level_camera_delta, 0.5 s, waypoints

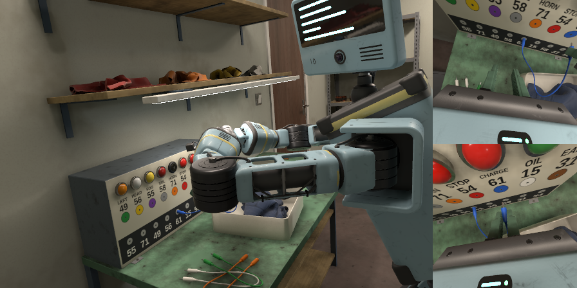R -82 383 1184, -48 82 31, 56 1 83, 11. L -101 354 976, -48 82 31, 55 0 84, 30. Base. Camera 560, -2 20 98, 99 10 0

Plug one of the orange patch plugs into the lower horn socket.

R496501503500500500489 L500498498500500500500 B500500500
